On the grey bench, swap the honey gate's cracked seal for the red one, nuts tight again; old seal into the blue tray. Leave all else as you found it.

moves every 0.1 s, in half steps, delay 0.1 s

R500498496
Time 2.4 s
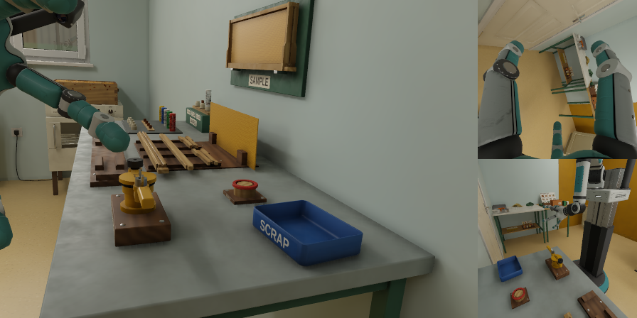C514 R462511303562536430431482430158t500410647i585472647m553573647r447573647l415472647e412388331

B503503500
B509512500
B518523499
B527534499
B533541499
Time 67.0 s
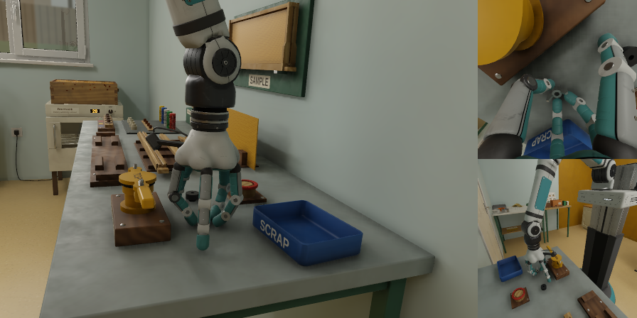C514 R489562393500600500593500536029t500478646i602466637m513518646r486518646l396466637e448410365

R498476496i509497493r501500500
R500458498i506498495
R500444498i504499497l496499497
R495430494
R490418487
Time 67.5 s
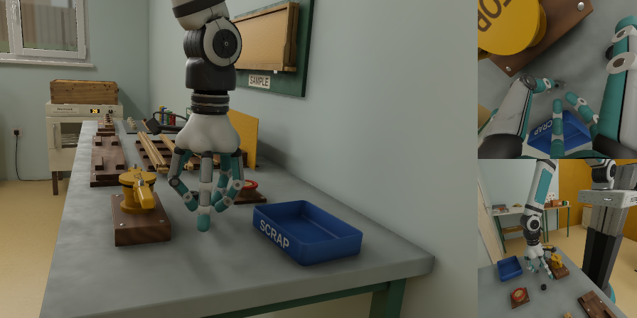C514 R489550393500600500593500536029t500478646i613463629m513518646r487518646l390465632e444400363

R481416476l497499497
R467424457
R453444441
R444470430
R442494428
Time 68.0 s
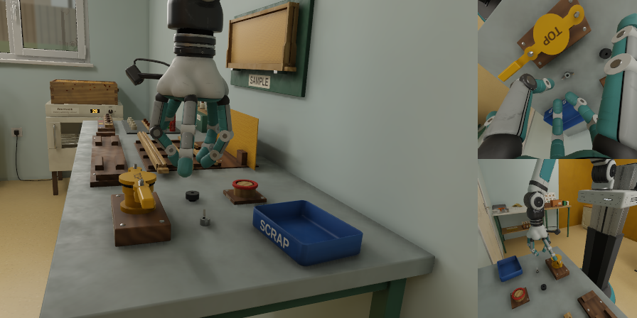C514 R480533383500600500593500536029t500478646i613463629m513518646r487518646l388464630e436382354

R446508434
R458522448
R477538470
R490540487
R498532496
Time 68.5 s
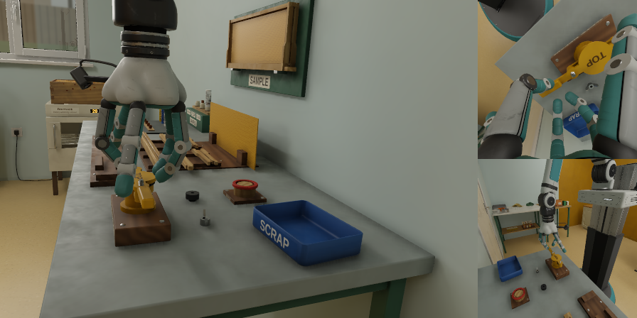C514 R470540370500600500593500536029t500478646i613463629m513518646r487518646l387464629e438383352

R498518498
hold
hold
hold
hold
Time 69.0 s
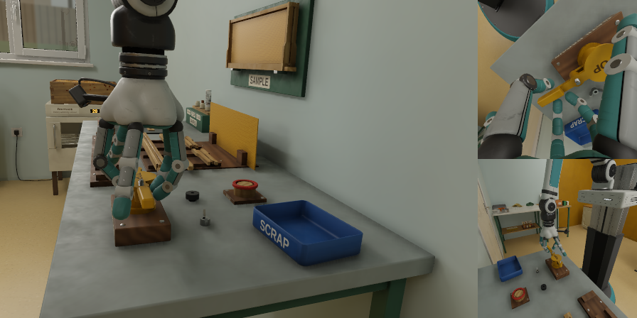C514 R469543370500600500593500536029t500478646i613463629m513518646r487518646l387464629e439385352

Rt500503500m498498500r501497500
Rt500505500m497496500r502496500
hold
Rt500505500m497496500r503496500
Rt500505500m497496500r503496500
Rt500505500m497496500
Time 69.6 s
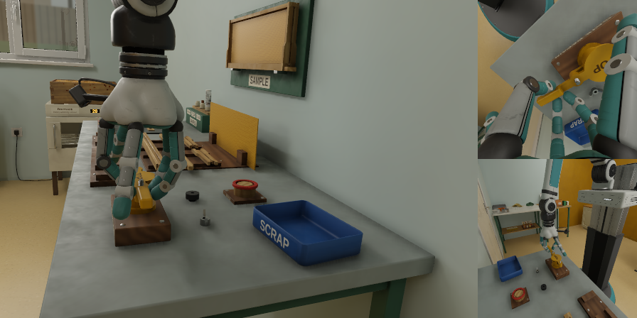C514 R469543370500600500593500536018t500484647i613463629m510514647r490514647l387464629e439385352

Rt500501499m499499499r501499499
R500500496t500508494i499500501m496493495r505494495l503500502
Rt500516489i496501504m492488491r509488491l506502505
Rt500520487i493502506m489484489r511485489l506502505
R498494498i493502506r509485490l506502505
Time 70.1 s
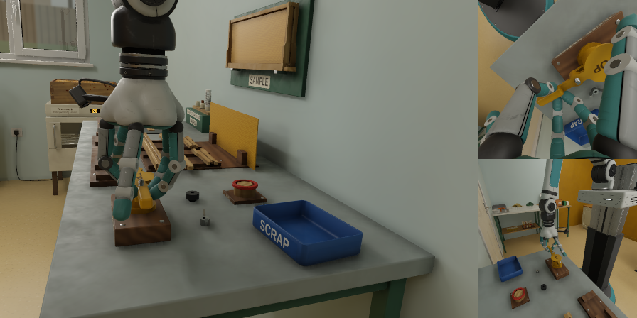C514 R470543370500600500593500536013t500486645i609464632m508513646r492513645l392465633e439385352

R498490498i494502505l506502505
R500484498i494502505m491485490l506502505
R500478496i494502505l506502504
R500476496l506502504
R498476496r508486491l507502504
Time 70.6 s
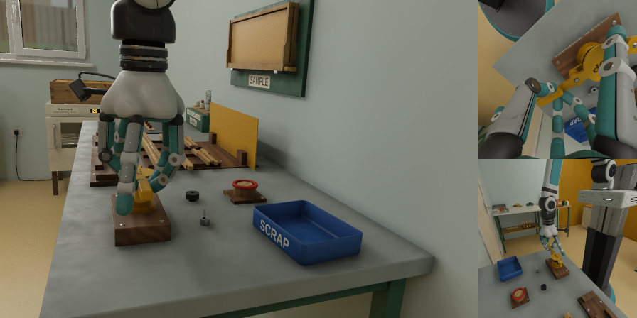C514 R470539370500600500593500536013t500486645i601467639m508512646r492512645l400468640e437382351

R498482498r507486491l507502504
R500492496l507502504
hold
R500498498m493485490l504501502
hold
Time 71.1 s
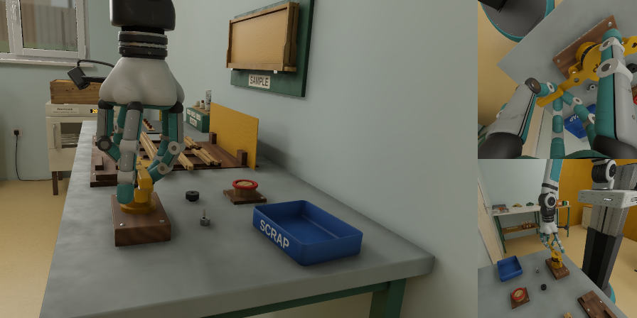C514 R470537370500600500593500536013t500486645i600467640m508512646r492512645l408470644e436380351

hold
R505496489500526498500
R512496481500556498500
R515496472500582500500m493484490r506485491l501501500
R519498468500600500500
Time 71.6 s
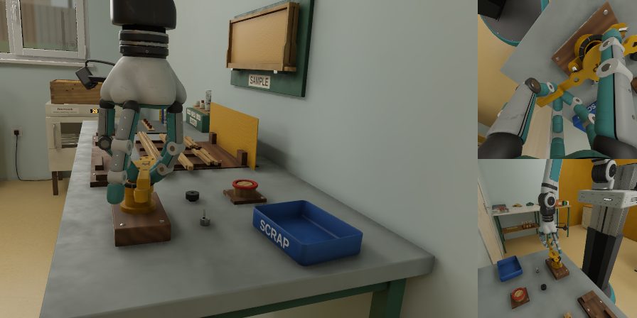C514 R471537368500600500600500508013t500486645i600467640m508512646r492512645l410470645e436380348

R520502464500608500500
R520510464500606500500
R517526468500588500500
R513542476500566500500
R507552487500536498500
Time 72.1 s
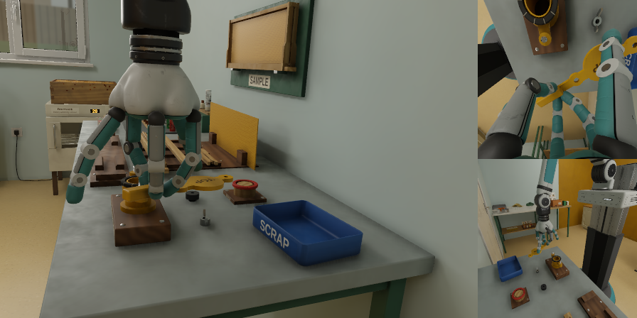C514 R477542359499600500563500423013t500486645i600467640m508512646r492512645l411471645e443385345

R499554494500512498500
R498550498
R498544498
R500538500m494484490r505485491
R500532498
